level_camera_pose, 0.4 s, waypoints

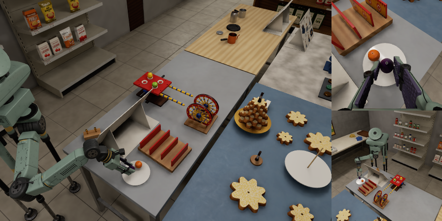R -187 1067 664, 59 80 10, 17 0 -99, 33. Base. Camera 1140, 0 70 71, 100 0 0
R453767416559580510517500401033 B500500500

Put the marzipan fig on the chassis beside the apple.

R470738425556583502518490402032
